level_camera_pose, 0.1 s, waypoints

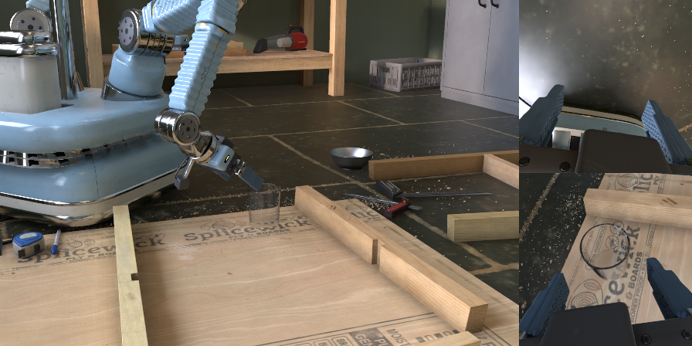R -45 380 1289, 56 65 52, 68 1 -73, 94. L -286 218 1995, 0 100 0, 89 0 -46, 94. Camera 523, 0 28 96, 100 1 0
R489595572556565552568501427094 L428554749500600500589500454094

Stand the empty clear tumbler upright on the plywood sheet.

done
